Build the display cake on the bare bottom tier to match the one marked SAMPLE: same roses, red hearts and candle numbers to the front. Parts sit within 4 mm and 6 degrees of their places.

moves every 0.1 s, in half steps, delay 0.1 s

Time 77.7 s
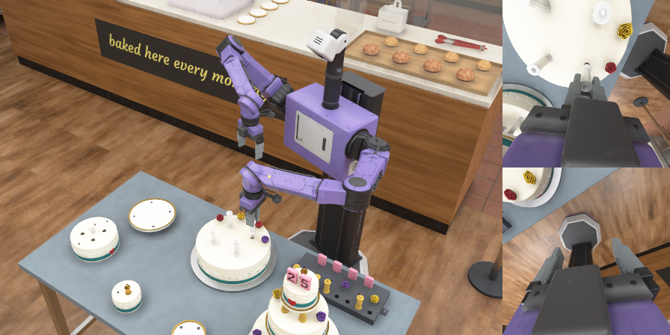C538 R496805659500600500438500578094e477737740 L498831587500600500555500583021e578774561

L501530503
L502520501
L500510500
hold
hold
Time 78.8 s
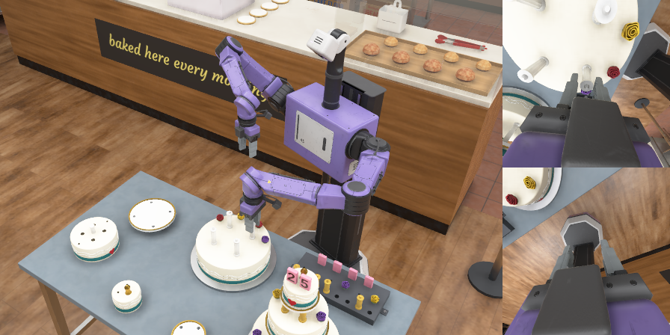C538 R491807660503600495441506580054e473744746 L498835587500600500556500583031e578776561

R386538512470522482500e480602580 L511432494
R379534513470522482500e488600570 L533436481
R375534512470522482500e495592562 L559450465
R375532512470522482500e502576550 L585464447
R374532509470522482500e503564537 L602468436
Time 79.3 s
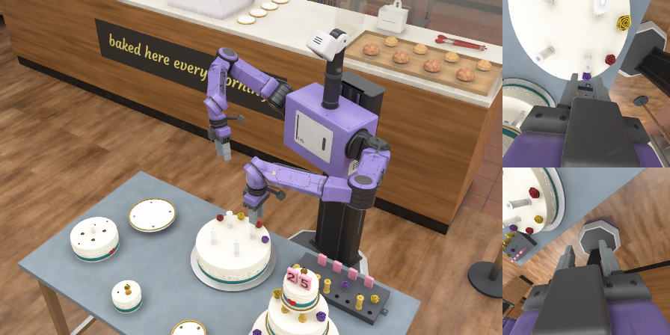C538 R469815662514596475455529584048e471760759 L503824585499600500555500583031e583771560

R373530511470524482500 L612470432
R373530513470524482500 L615470431e621506487
R373528513470524482500 L615470431e615510495
R371528512470522482500 L613470430e613514503
R370528510470522482500 L614470428e612514511
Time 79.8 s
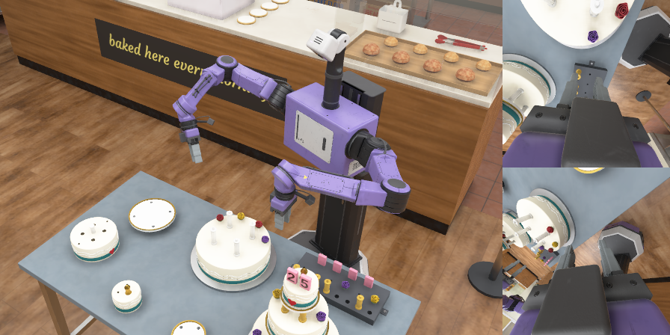C538 R442821664521585452475552582048e471771764 L525817571499600500555500583031e608771556

R370528510470524482500 L615470429e607518518
R373534511469524481500 L615470429
R381540510469526481500 L615470431
R399560506467526481500 L610472433
R422578502467526481500 L601474438
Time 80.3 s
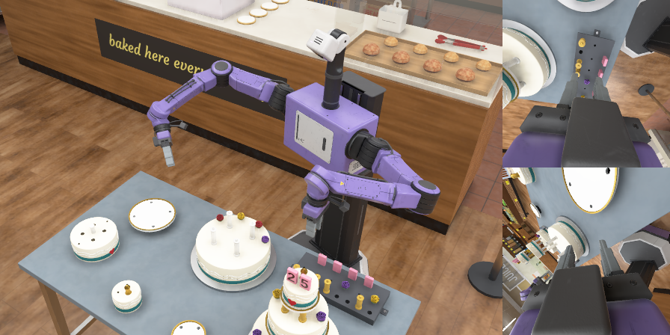C538 R413830667523567430499573569048e465776754 L552810554499600500556500583031e636776561

R451594498469524481500 L579480451
R474598496472522485500 L557486464499500497500
R489582496477518487500 L531494480
R495560496484514492500
R497532497
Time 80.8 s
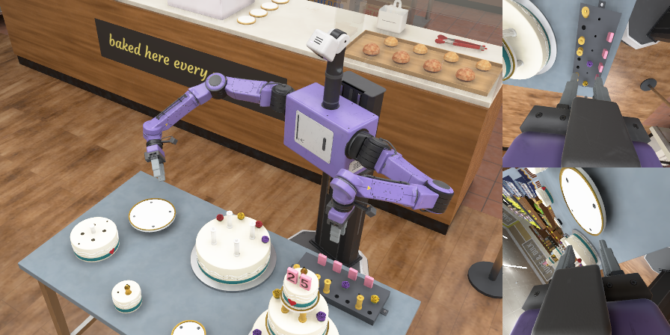C538 R404848667518548414519584551048e462787749 L566806546499600500556500583031e643779564

R499514497496504499500
hold
hold
hold
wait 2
R501504498495500502500
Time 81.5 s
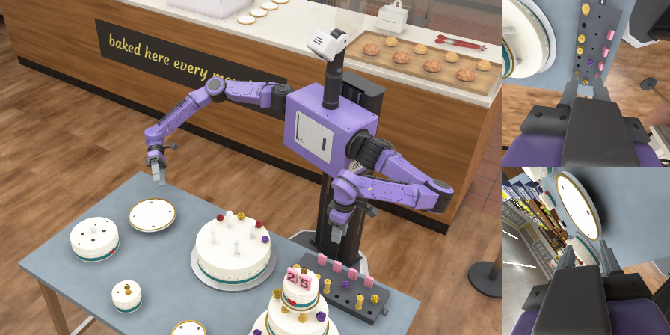C538 R404851667517546413521585549048e462788748 L566806546500600500556500583031e643779564

R500512496490500505500
R499522491482500508500
R498528489475500510500
R499532487472500513500
R498534489469500514500
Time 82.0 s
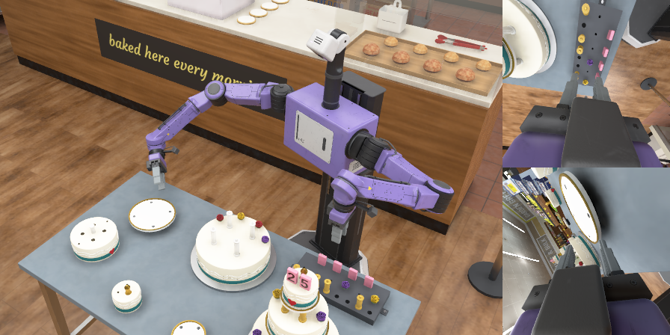C538 R404855665515537408517590539048e461792747 L566806546500600500556500583031e643779564

R499532487472500513500
R499530487472500511500
R502524477479500509500
R504520467487500506500
R506514457
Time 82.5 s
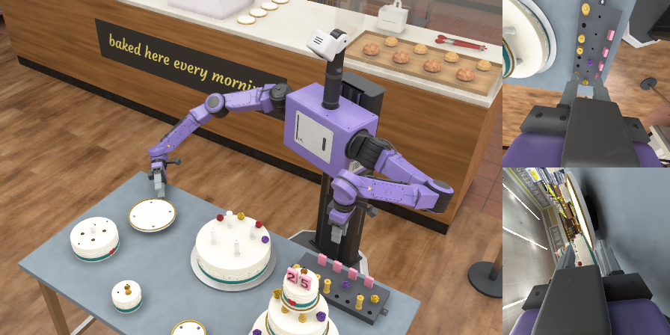C538 R404861662513519403509597521048e462803740 L566806546500600500556500583031e643779564

R507510455
R506508457
R506506464
R502504477
hold
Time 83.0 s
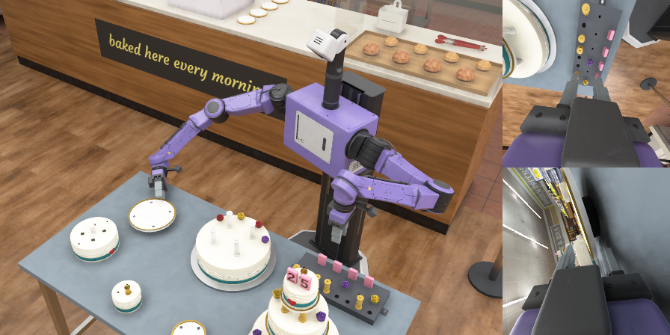C538 R405863653513518403508598519048e461806734 L566806546500600500556500583031e643779564

hold
R500498500500500500490
R500494500
R500488500500500500488
R500484500
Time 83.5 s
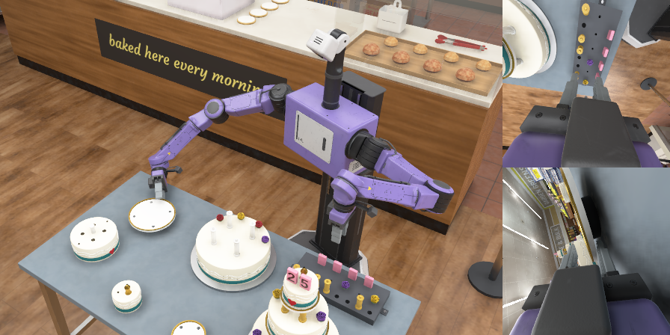C538 R405863652513518403508598520026e461805734 L566806546500600500556500583031e643779564

R500482500500500500486
R502484501
R501486503
R501490503
hold
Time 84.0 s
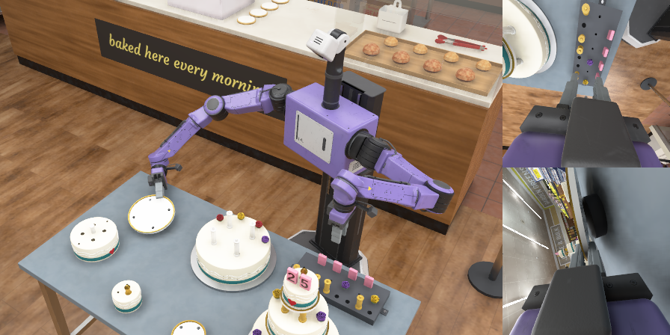C538 R405860652513518403508598520012e461803736 L566806546500600500556500583031e643779564

R500498500
R500498500500500500488
hold
hold
R500500500
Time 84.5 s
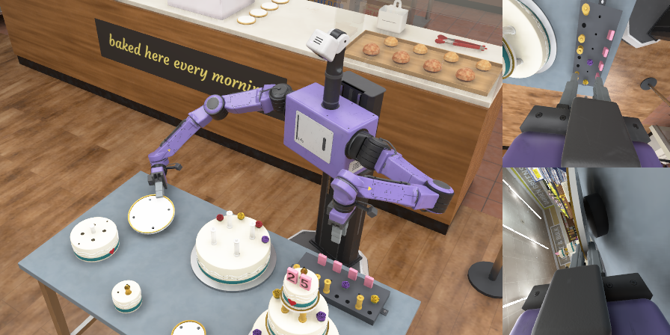C538 R405859652513519403508598520011e461803736 L566806546500600500556500583031e643779564

R500498500497500501500
R500488500
R500474500495500502500
R501466503487500506500
R503464503479500509500
R505464504475500510500
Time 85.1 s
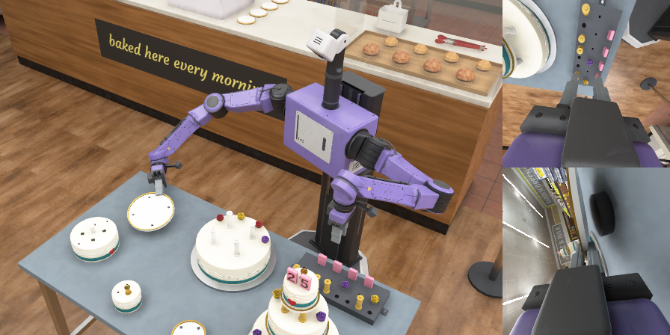C538 R405855653513513402506599514011e461802738 L566806546500600500556500583031e643779564

R510462506475500510500
R527454513479500509500
R550444521484500507500
R573430528 L502498501
R591422535
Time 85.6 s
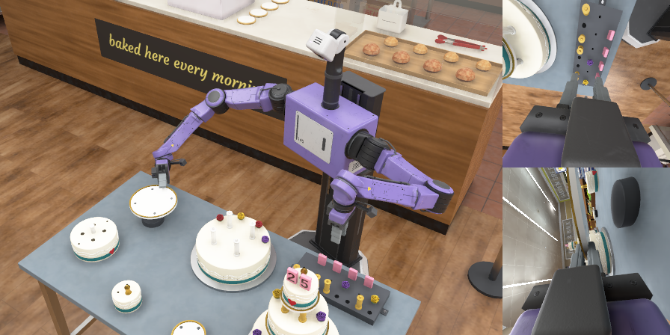C538 R412845656512501401500600501011e464798750 L566806546500600500556500583031e643779564

R601418537
R605416539
R607416535
R610420532
R616430515
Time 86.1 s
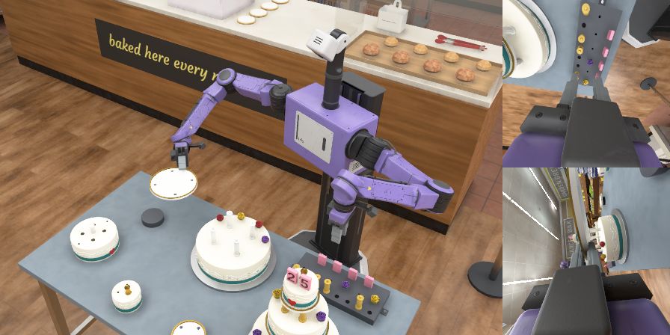C538 R434828663511501401500600501011e477788773 L566806546500600500556500583031e643779564

R622442496
R624462468
R621478448
R617492431
R608496420
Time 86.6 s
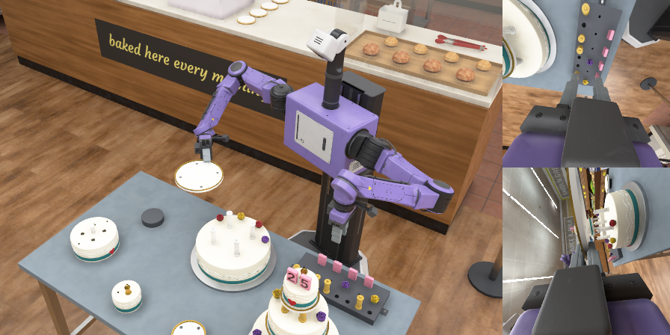C538 R459820657511500401500600500011e486786781 L566806546500600500556500583031e643779564

R596498406
R583498395
R567500382e422522414
R557502376
R548502371
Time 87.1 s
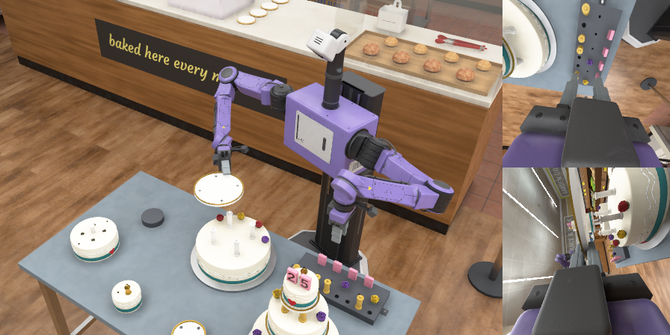C538 R475819637512501401500600501011e475788772 L566806546500600500556500583031e643779564

R545500372
R543498373
R541500378
R533506397
R525514419
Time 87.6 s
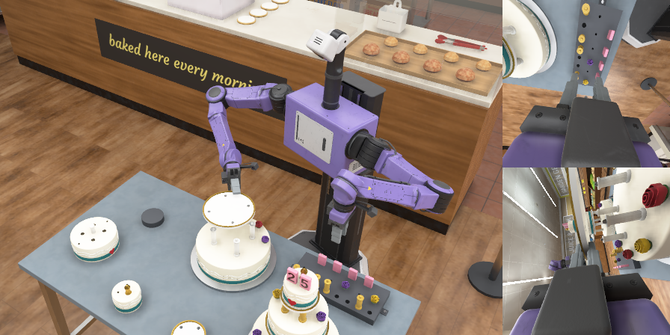C538 R486820608513501401500600501011e461799742 L566806545500600500556500583031e643779564

R512526451
R505532476e503528471
R500526494
hold
hold
